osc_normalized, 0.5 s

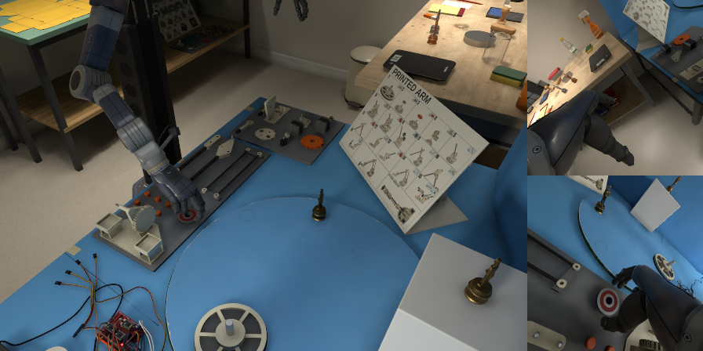R 494 -491 37, 0 0 -100, 100 -2 0, 65, tips 15 7 124, 24 87 125, 7 87 125, -10 40 66, -21 39 59. L 317 392 252, 0 0 -100, -100 0 0, 96, tips 15 12 123, 21 -106 124, 4 -106 125, -13 -107 122, -28 -104 102. Base. Camera 1076 -1051 816, -40 65 -65, 86 51 -1

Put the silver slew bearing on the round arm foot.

[0.001, 0.000, -0.096, 0.000, 0.000, 0.000, -0.35, 0.000, 0.000, 0.000, 0.000, 0.000, 0.000, 0.000, 0.000, 0.000, 0.000, 0.000, 0.000, 0.000, 0.000, 0.000, 0.000, 0.000, 0.000, 0.000, 0.000, 0.000, -1.00, 0.000, 0.000, 0.000, 0.000, 0.000, 0.000, 0.000, 0.000, 0.000, 0.000, 0.000, 0.000, 0.000, 0.000, 0.000, 0.000, 0.000, 0.000]
